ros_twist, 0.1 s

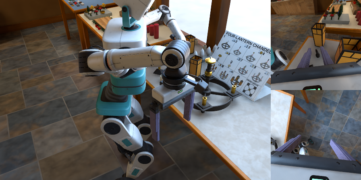R 234 -619 1145, 0 0 -100, -77 -64 0, 128. L 205 367 872, -69 49 -54, 58 81 0, 40. Base. Camera 171 -1184 1701, -7 81 -59, 100 5 -5

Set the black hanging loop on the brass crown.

right_twist: {linear: {x: 0.000, y: 0.000, z: 0.000}, angular: {x: 0.00, y: 0.00, z: 0.00}}
right_gripper: {position: 0.128}
left_twist: {linear: {x: -0.007, y: 0.007, z: -0.006}, angular: {x: 0.00, y: 0.00, z: 0.00}}
left_gripper: {position: 0.040}
cmd_vel: {linear: {x: 0.000, y: 0.000}, angular: {z: 0.00}}
